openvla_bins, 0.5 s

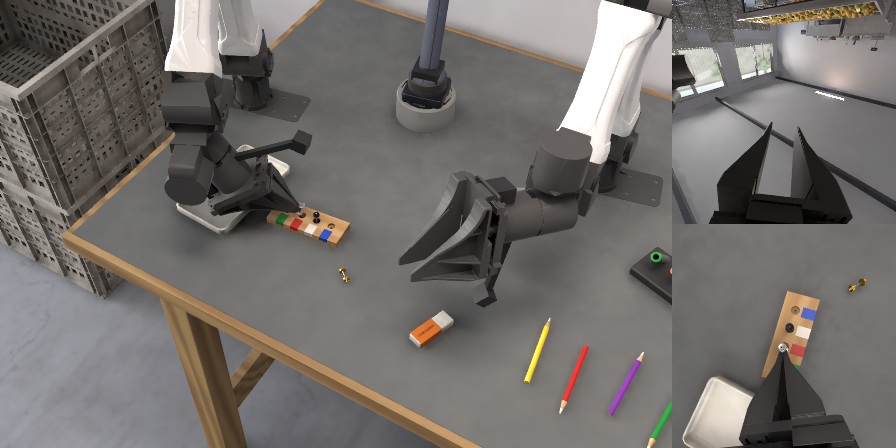R -63 -27 1193, 50 59 63, -1 73 -68, 1. L 90 49 913, -94 18 -30, 35 54 -77, 30. Camera 902, -3 -67 -75

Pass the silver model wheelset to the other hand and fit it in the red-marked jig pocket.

130 130 128 126 127 127 0 128 128 128 128 128 128 101
